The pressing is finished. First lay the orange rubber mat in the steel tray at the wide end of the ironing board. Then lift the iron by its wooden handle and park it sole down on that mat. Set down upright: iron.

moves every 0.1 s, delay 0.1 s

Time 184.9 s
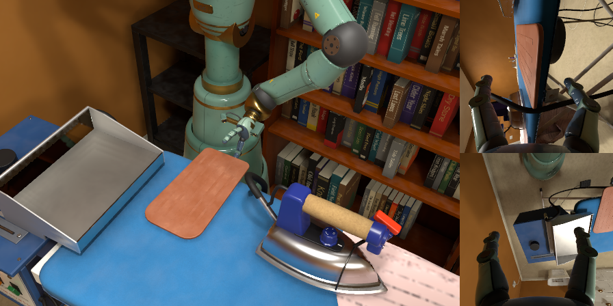C543 R424599478500600500581500442083t500450596i500549597e389568530 L496672433453530417514596526081t500538597i500446595e552611449

L496499495t500498500i500507502
Lt500501500i500507502
Lt500501500i500504501
Li500505500
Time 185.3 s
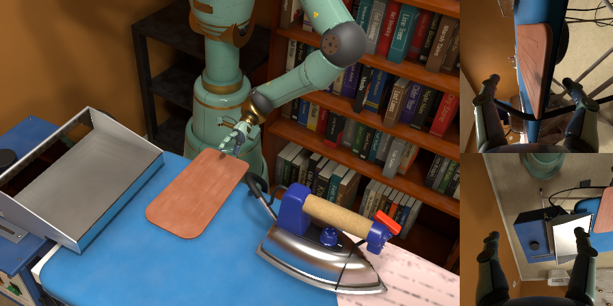C543 R424599479500600500581500442083t500450596i500549597e389568530 L495672431453530417514596526072t500537597i500454597e551611449

Li500505500
Lt500505500
Li500504500
Li500505500
hold
Li500505500
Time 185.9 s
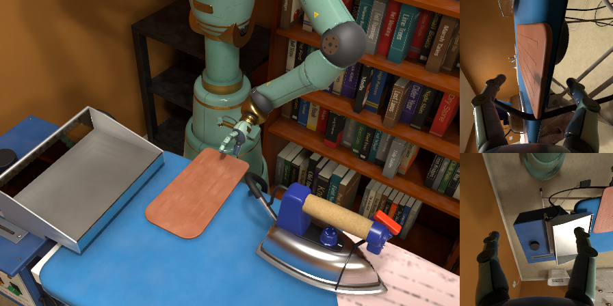C543 R424599479500600500581500442083t500450596i500549597e389568530 L495672431453530417514596526071t500542597i500460597e551611449

Li500505500
Li500505500
Li500505500
Li500505500
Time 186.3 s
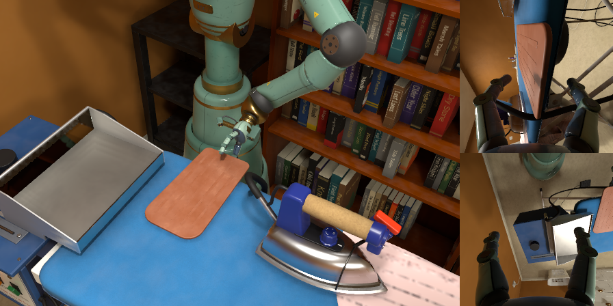C543 R424599478500600500581500442083t500450596i500549597e389568530 L495672431453530417514596526065t500542597i500467597e551611449

Li500505500
Li500505500
Li500505500
Li500505500
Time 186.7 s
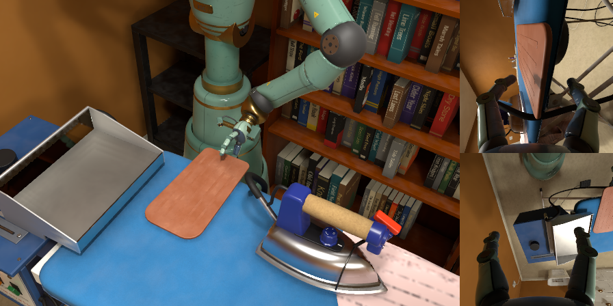C543 R424599478500600500581500442083t500450596i500549597e389568530 L495672432453530417514596526059t500542597i500472597e551611449

Li500505500
Li500505500
Li500505500
Li500505500
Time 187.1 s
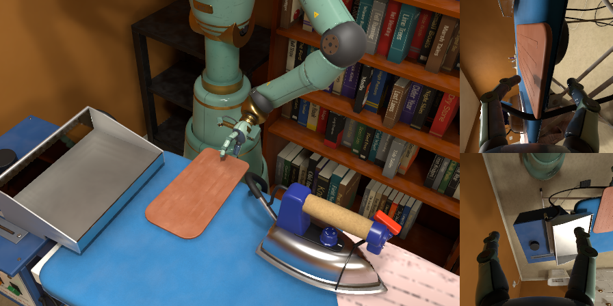C543 R424599478500600500581500442083t500450596i500549597e389568530 L495672432453530417514596526054t500542597i500478597e551611449

Li500505500
Li500505500
Li500505500
Li500505500
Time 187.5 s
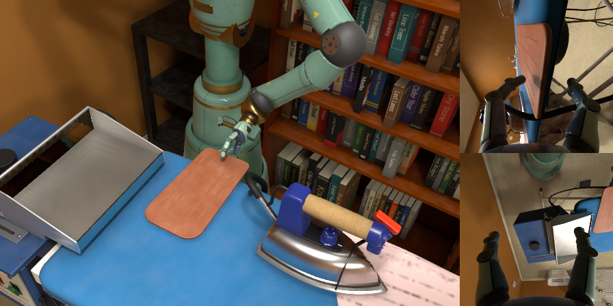C543 R424599478500600500581500442083t500450596i500549597e389568530 L495672432453530417514596526048t500542597i500483597e551611449

Li500505500
Li500505500
Li500505500
Li500506500
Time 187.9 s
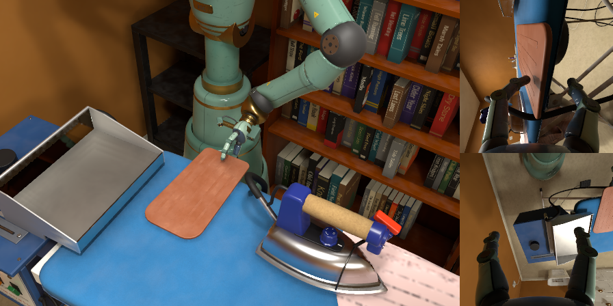C543 R424599478500600500581500442083t500450596i500549597e389568530 L495672432453530417514596526043t500542597i500489597e551611449

Li500506500
Li500506500
hold
Lt500480499i500517490
Lt500464494i500532472
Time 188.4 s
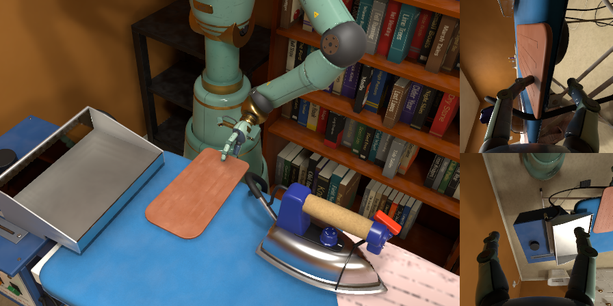C543 R424599479500600500581500442083t500450596i500549597e389568530 L495672432453530417514596526038t500542597i500493598e551611449

Lt500454483i500536450
Lt500466482i500533450
Lt500475486i500529459
hold
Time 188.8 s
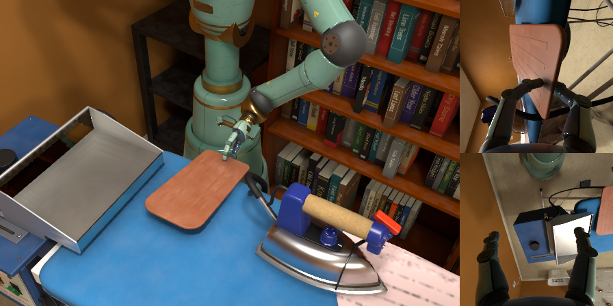C543 R424599479500600500581500442083t500450596i500549597e389568530 L495671431453529416514596525002t500516594i500503592e552611449

L501503501i500529458
hold
hold
hold
